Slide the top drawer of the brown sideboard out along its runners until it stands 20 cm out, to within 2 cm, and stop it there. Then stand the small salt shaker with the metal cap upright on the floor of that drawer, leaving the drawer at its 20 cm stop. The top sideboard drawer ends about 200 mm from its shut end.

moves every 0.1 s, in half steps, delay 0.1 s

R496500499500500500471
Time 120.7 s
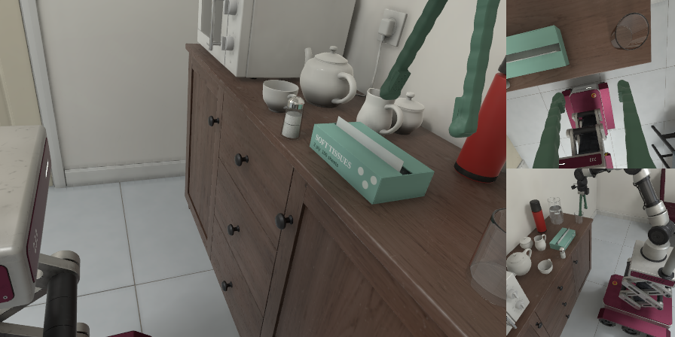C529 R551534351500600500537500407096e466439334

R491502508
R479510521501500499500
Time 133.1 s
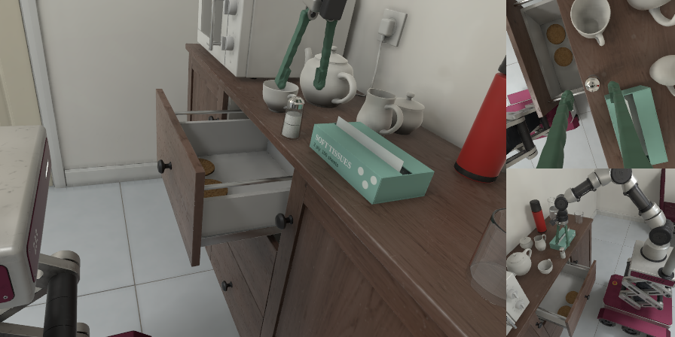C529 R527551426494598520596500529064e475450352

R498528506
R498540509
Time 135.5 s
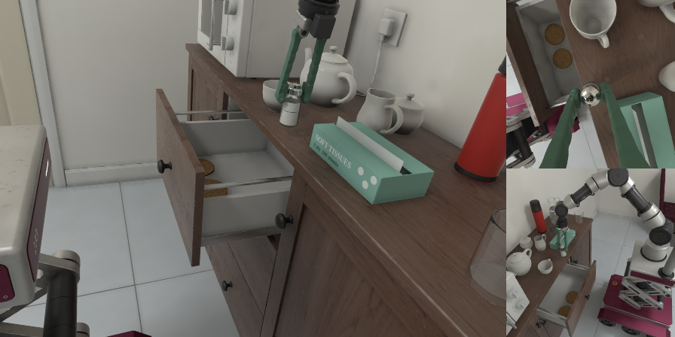C529 R525559430494598520596500529034e477453354

R414478501
R405492501
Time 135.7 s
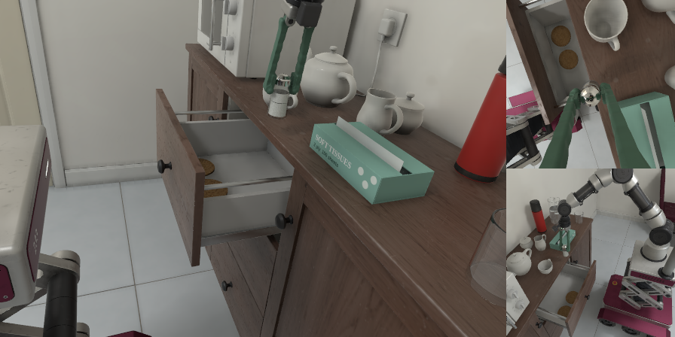C529 R516555430495598520596500528034e473448353

R414508501
R429526501
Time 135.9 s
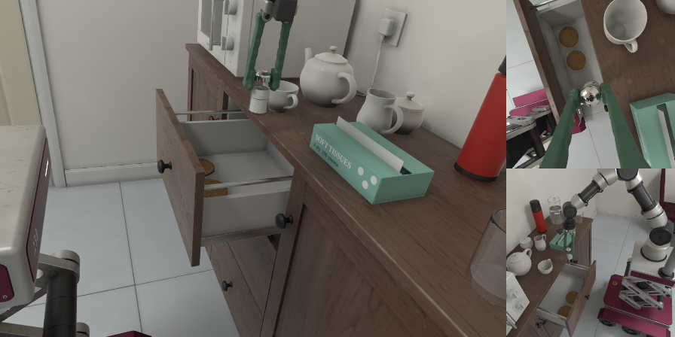C529 R506555430495598520596499529034e468443353

R451538501
R472544499
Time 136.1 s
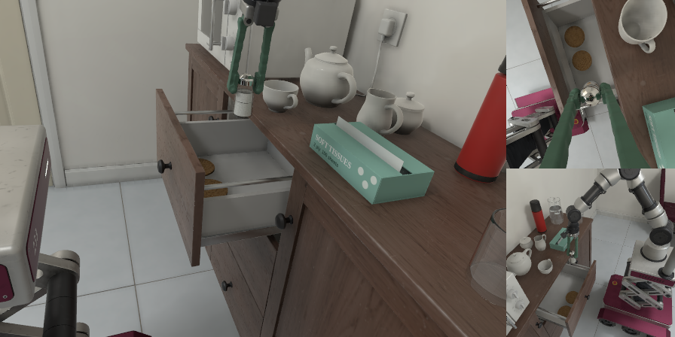C529 R499558430494598520596500529034e465442354

R486544498
R494538498
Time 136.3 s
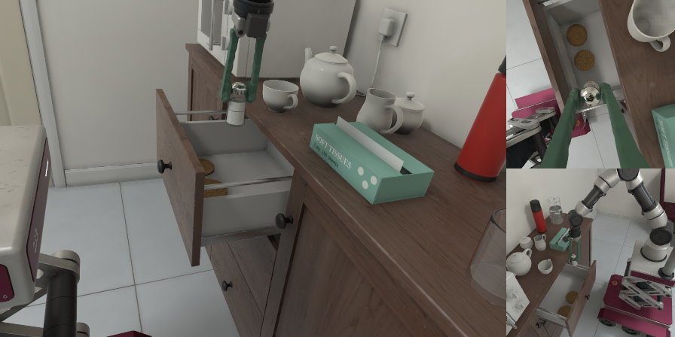C529 R497562430494598519596500529034e465443356

R496524499
hold
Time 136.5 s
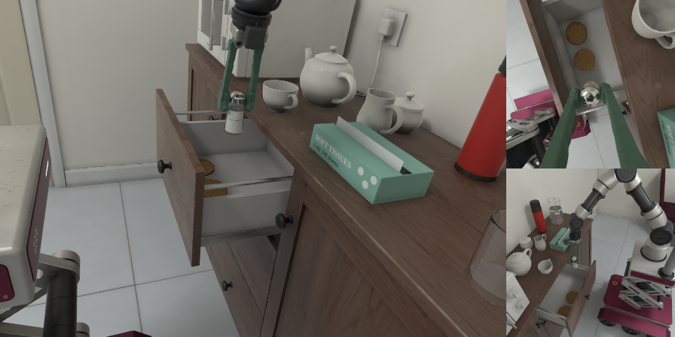C529 R497568430494598519596500529034e467444357

hold
hold
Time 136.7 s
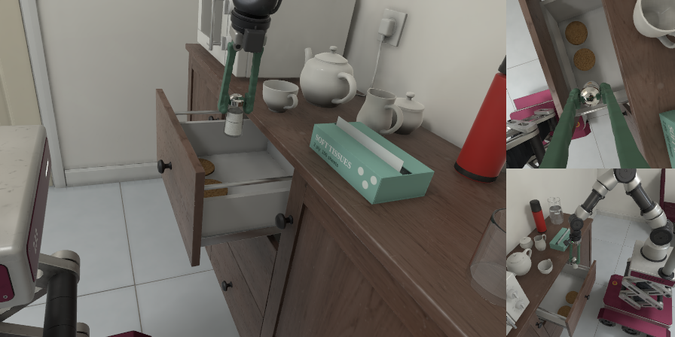C529 R497568430494598519596500529034e468445357

hold
R499516499
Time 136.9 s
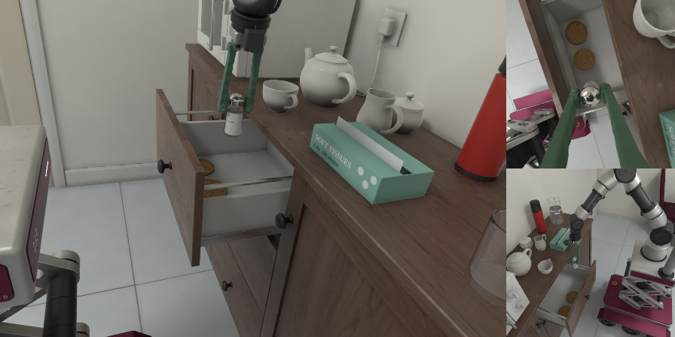C529 R497568430494598519596500529034e467445357

R499536499
R499554499
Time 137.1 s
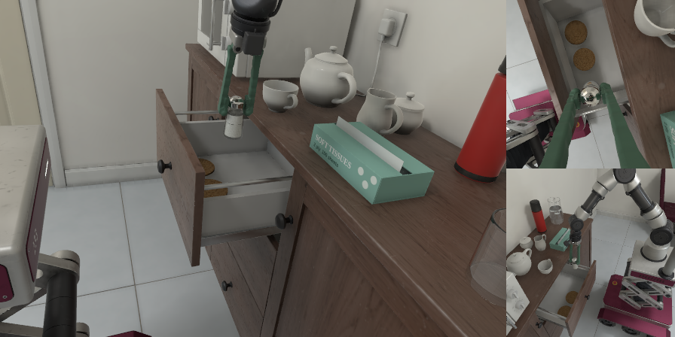C529 R497569430494598519596500529034e468446358

R497566497
R496580499
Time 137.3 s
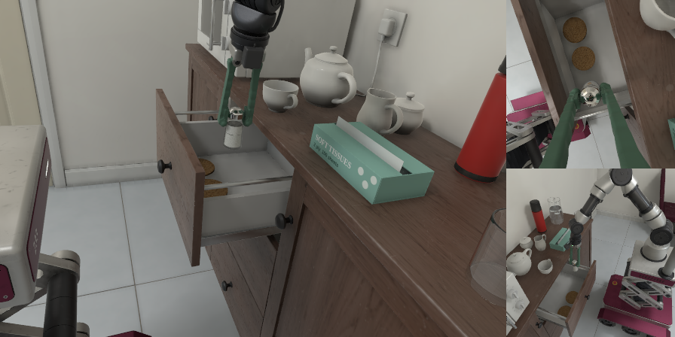C529 R497577430494598519596501529034e471448360

R497590500
R499594499501500499500
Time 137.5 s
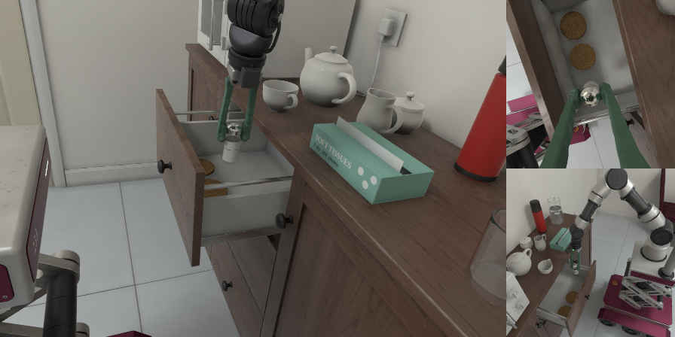C529 R497587430494598519596501529034e474453363

R497594497
R497586497
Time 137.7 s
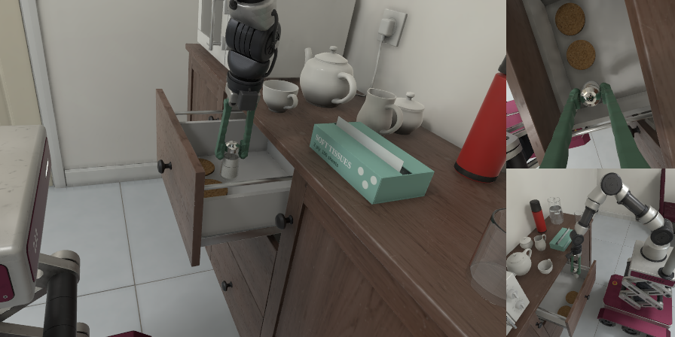C529 R497598430494598520596501529034e478459367

R497578500
R497566500
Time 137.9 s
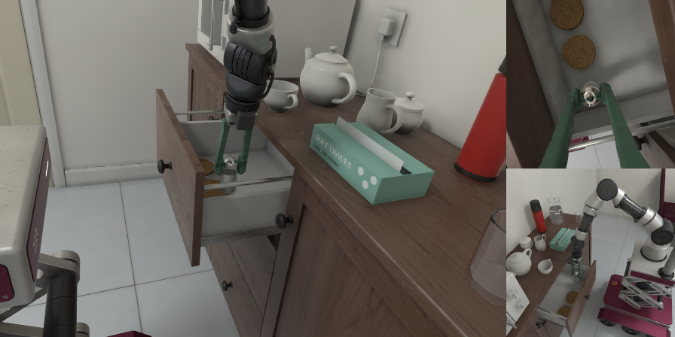C529 R497605430494598520596500529034e481466371

R497556500
R497546497
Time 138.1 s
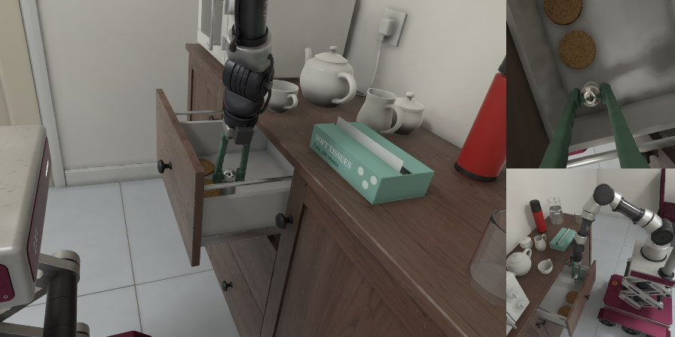C529 R497613430494598520596500529034e483471374

R497536497
R499526499
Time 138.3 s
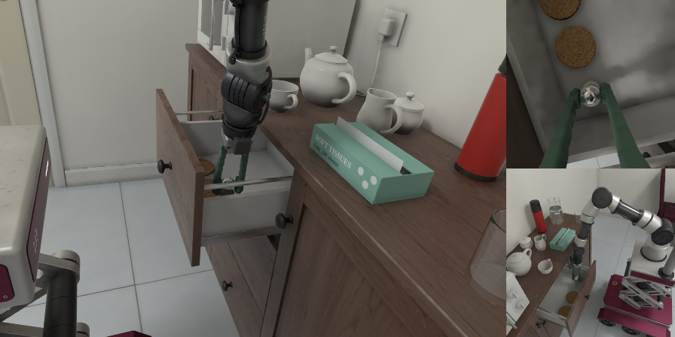C529 R497619430494598520596500529034e484475377

R497518500
hold
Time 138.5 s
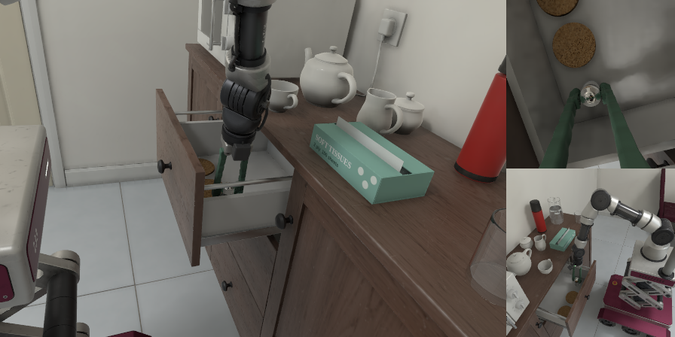C529 R497622430494598520596500529034e485478378

R499504499
hold
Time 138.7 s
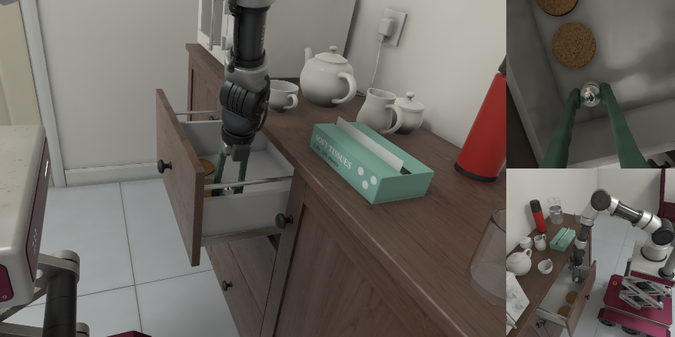C529 R497622430494598520596500529034e485478378

hold
R499504499500500500525
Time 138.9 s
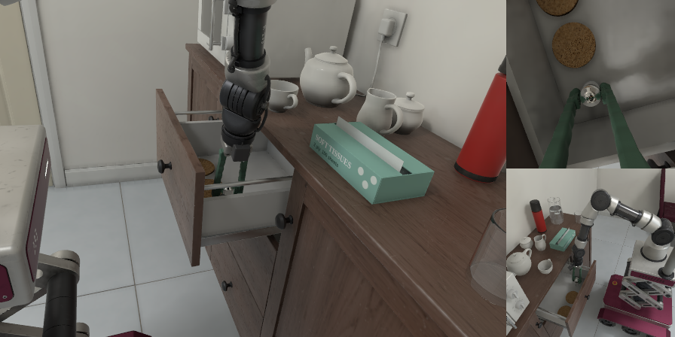C529 R497622430494598520596500529034e485478378

hold
hold
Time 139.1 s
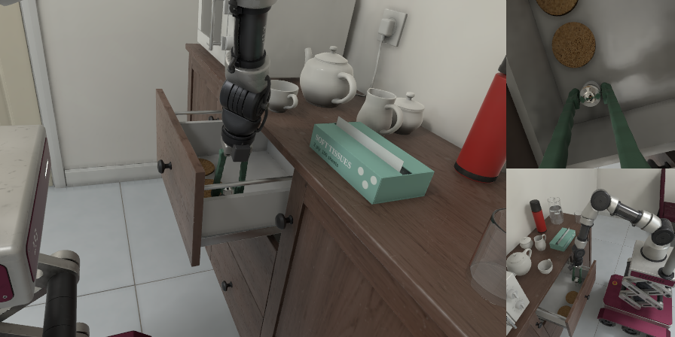C529 R497622430494598520596500529038e485478378

hold
R496488499
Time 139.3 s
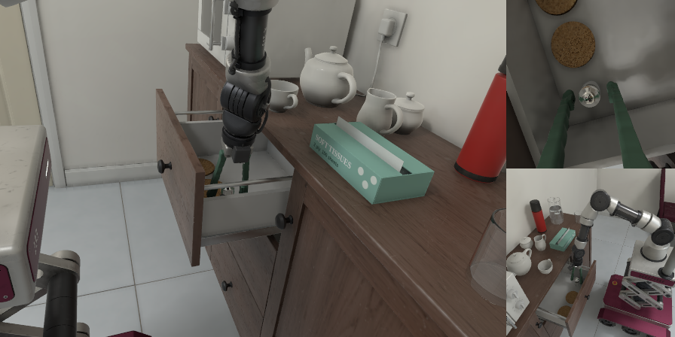C529 R497623430494598520596500529060e485479378

R496472499
R497454500
